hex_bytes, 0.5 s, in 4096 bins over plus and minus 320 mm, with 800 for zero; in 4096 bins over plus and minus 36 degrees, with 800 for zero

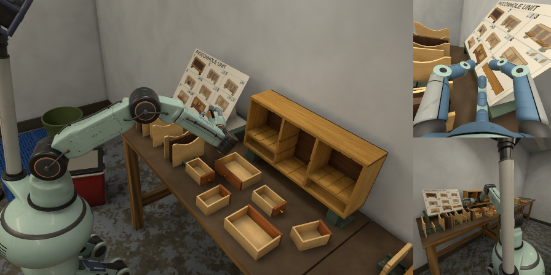R 51 746 1262, -26 8 96, 95 22 24, 28, tips 0 -22 147, 19 11 146, -19 11 147. Base. Camera 943, 3 57 82, 100 -6 0

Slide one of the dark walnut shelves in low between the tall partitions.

7CD6CA935B054C03CBCCC800800800800800800800800800800800800
